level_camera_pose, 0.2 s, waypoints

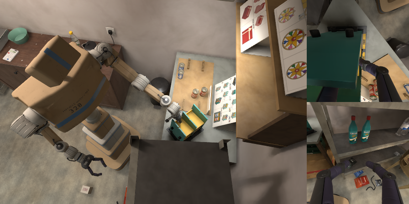R -361 1313 130, 76 52 -39, -43 -6 -90, 40, tips 0 -29 146, 0 28 147. L 165 1317 487, 20 98 3, -60 10 80, 0, tips 0 7 145, 0 -9 146. Base. Camera 2306, -1 90 44, 100 1 0
R410828283576552461457494410040t500500500i500500500 L541829372520598503440510580000t500500500i500500500 B500500500

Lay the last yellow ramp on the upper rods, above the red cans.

Rt500501500i500501499 Lt500494497i500513494
